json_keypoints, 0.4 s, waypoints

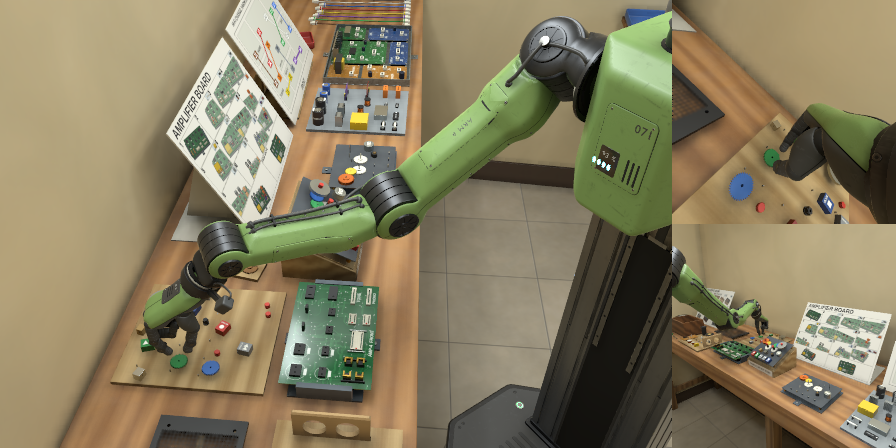R 689 -340 42, 0 0 -100, 90 -44 -1, 7, tips 15 31 124, 16 62 126, 6 43 75, -10 40 66. Base. Camera 826 405 894, -40 -65 -64, -84 54 -2
{"arm": {"points": [689.1, -340.5, 162.1, 676.4, -334.1, 42.2, 700.6, -345.9, 42.0], "thumb": [15.0, 30.9, 124.2], "index": [15.6, 62.3, 125.5], "middle": [6.4, 43.4, 74.8], "ring": [-9.9, 40.1, 65.8]}, "base": [0.0, 0.0, 0.000]}

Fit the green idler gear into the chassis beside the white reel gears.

{"arm": {"points": [693.6, -335.3, 151.3, 680.8, -329.0, 31.4, 705.3, -340.5, 31.3], "thumb": [14.8, 31.1, 124.5], "index": [15.4, 63.0, 125.6], "middle": [6.0, 43.6, 74.6], "ring": [-9.9, 40.1, 65.7]}, "base": [-0.1, 0.0, 0.000]}
